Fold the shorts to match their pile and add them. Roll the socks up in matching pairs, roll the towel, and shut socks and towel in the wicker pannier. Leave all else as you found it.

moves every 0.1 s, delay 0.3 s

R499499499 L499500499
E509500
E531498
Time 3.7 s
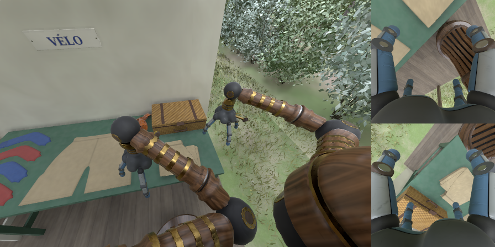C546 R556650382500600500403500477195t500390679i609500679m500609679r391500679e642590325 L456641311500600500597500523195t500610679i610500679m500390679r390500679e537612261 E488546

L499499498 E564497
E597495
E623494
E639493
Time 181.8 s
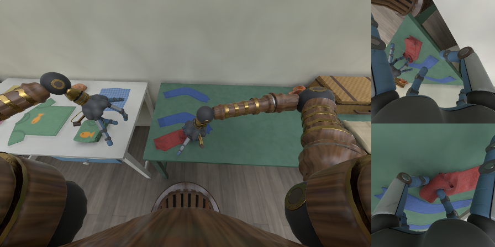C556 R509680346480597512417476551035t500473679i644500659m500527679r354500657e625587335 L410639347543590504410543491051t500535679i646500657m500465679r354500658e331568251 E500556

R499502499501500502500t500504500m500496500
R499502500502500503500t500504501
R499502500503500504500t500504501m500496501
R499501500503500504500t500503501m500496501
R499502501503500505500t500504500m500496500
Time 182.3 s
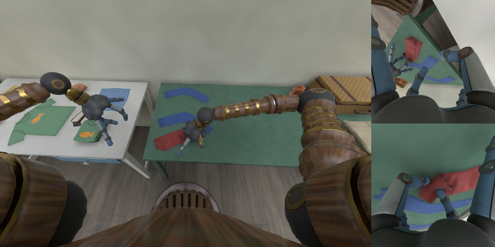C556 R509680346479597513417475551032t500475678i644500659m500526678r354500657e625588335 L410639347543590504410543491051t500535679i646500657m500465679r354500658e331568251 E500556

R498502501503500506500t500504500m500495500
R499502500504500507500t500504500m500495500
R499502500505500508500t500504501
R500502500506500510500t500504500m500496500e518516477
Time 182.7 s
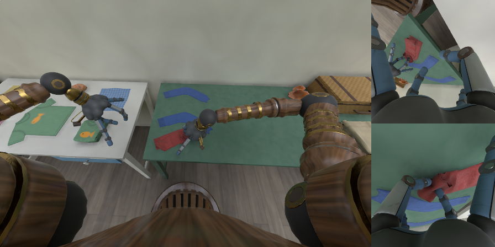C556 R508680346472594517419467549019t500481678i644500659m500520679r354500657e629591331 L410639347543590504410543491051t500535679i646500657m500465679r354500658e331568251 E500556

R500503500507500511500t500504500m501495500
R499503500507500511500t500505500
R499502500505500507500m500499499
R500501500502500503500t500501499i501500499m500494497
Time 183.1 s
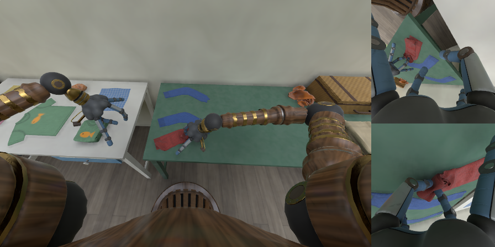C556 R507680347461589524424455546010t500487679i644500659m500516679r354500657e636596324 L410639347543590504410543491051t500535679i646500657m500465679r354500658e331568251 E500556

R500501500t500504497i499500500m500488494r504500503
Rt500507495i495500504m500483492r508500506
Rt500508496i492500506m500483492r508500506
Ri493500505r508500506
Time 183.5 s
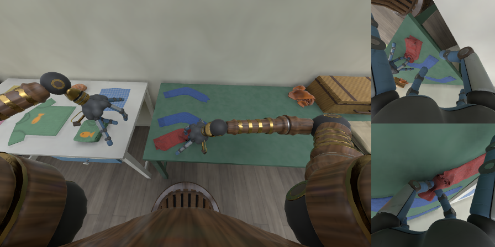C556 R506681348452583529429444543008t500490679i644500659m500517680r354500657e641602316 L410639347543590504410543491051t500535679i646500657m500465679r354500658e331568252 E500556

Ri495500503r508500506
Ri499500501r508500505
Rr508500505
Ri503500498r508500505
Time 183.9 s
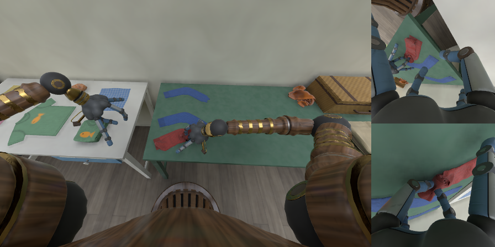C556 R506681347452583529429444543005t500490679i631500669m500514680r363500664e641603315 L410639347543590504410543491051t500535679i646500657m500465679r354500658e331568251 E500556

Ri501500499r507500504
R501499500498500497500r507500504
R500496501495499492500r507500504
R498493502493498488500r506500503
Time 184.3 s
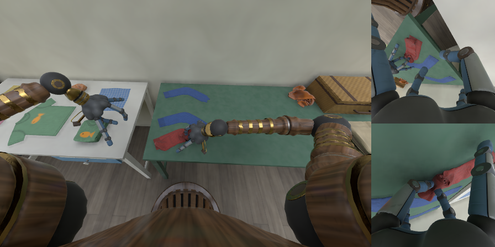C556 R506681347452582529430443543005t500490679i629500671m500514680r371500669e641603315 L410639347543590504410543491051t500535679i646500657m500465679r354500658e331568251 E500556

R496491501492498486500r506500503
R495490501491498485500e464466542
R495490501492498486500t500509495e461467538
R495491500492497486500
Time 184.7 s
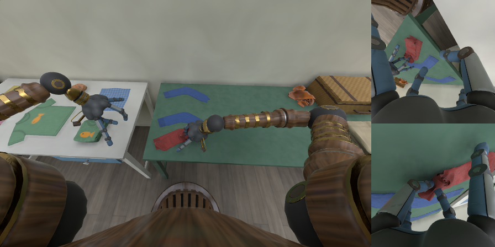C556 R505679348460588524424453545005t500490679i624500674m500514680r380500675e635596324 L410639347543590504410543491051t500535679i646500657m500465679r354500658e331568252 E500556

R495491500493496486500
R494491500494494487500
R493491499494492487500
R493491499495492487500
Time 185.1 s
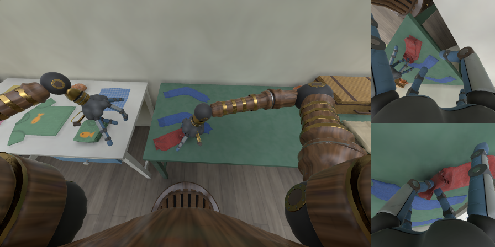C556 R504676348479597512415476546004t500489679i624500674m500513680r384500676e620582339 L410639347543590504410543491051t500535679i646500657m500465679r354500658e331568251 E500556

R492490499495492487500
R491491499495491488500
R490493499495491488500e456486514
R491496498496491487500e456490512
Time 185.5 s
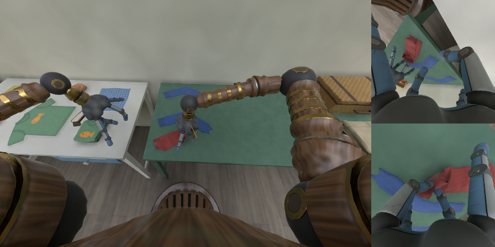C556 R502673347496600503408495539004t500489679i624500674m500513680r384500676e603574349 L410639347543590504410543491051t500535679i646500657m500465679r354500658e331568251 E500556

R491497498497490488500e456495509
R490499497498489489500e457496508
R490501497499489489500
R490501497499488489500
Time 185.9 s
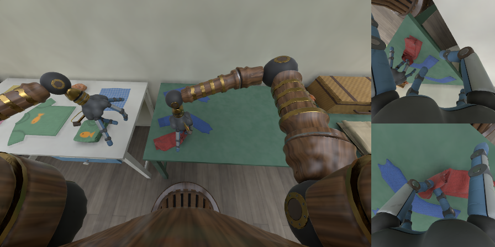C556 R498670347517598496405518525004t500489679i624500674m500513679r384500676e585569354 L410639346543590504410543491051t500535679i646500657m500465679r354500658e331568251 E500556

R489500497499488490500
R490503496499488490500
R489503496500489490500
R489505497500491490500
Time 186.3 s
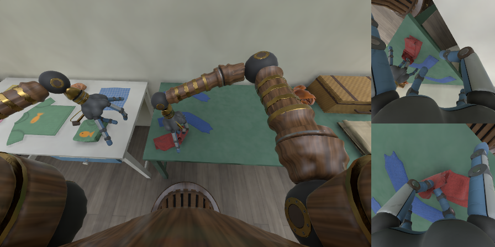C556 R494668346534594498406534508004t500489679i624500674m499513679r384500676e568566356 L410638346543590504410543491051t500535679i646500657m500465679r354500658e332567251 E500556

R489508497501494491500
R489511496501495492500e462508494
R489513496501496492500e463509493
R491512497501497494500
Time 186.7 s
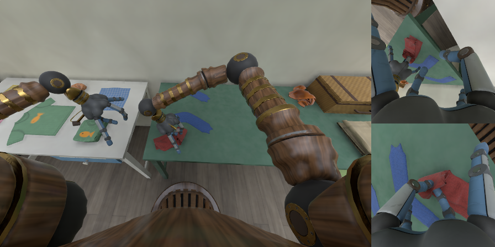C556 R490670345546589503411546494004t500489679i624500674m499513679r384500676e551567356 L410638346543590504410543491051t500535679i646500657m500465679r354500658e332567251 E500556

hold
R500500499
R501499499501500500500
hold
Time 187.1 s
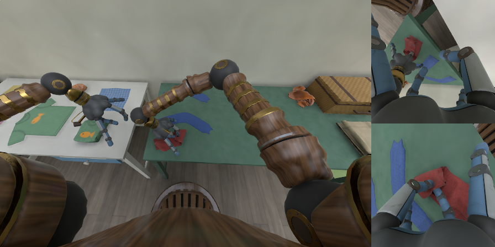C556 R485676344557582507419557488004t500489679i624500674m499513679r384500676e537572353 L411639347543590504410543491051t500535679i646500657m500465679r354500658e332568251 E500556

hold
hold
R501499499499500505500i504500498
R502499499499500509500t500505496i508500494m501492494r494500497
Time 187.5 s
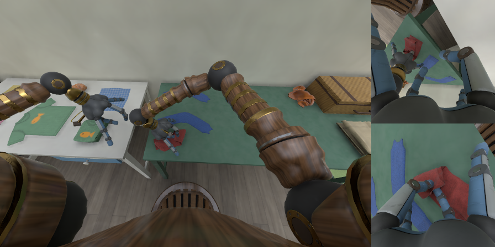C556 R485676344558581509420559488004t500489679i624500674m499513679r384500676e536572353 L411639347543590504410543491051t500535679i646500657m500465679r354500658e332568251 E500556

R502498499499500510500t500495498i516500488m501503497r484500491
R500499499499500510500t500488500i512500491m501511500r478500487
R499499499499500510500t500487501i513500490m501512501r482500489
R499499499498500510500t500489501i509500492m501511502r487500491e522497503
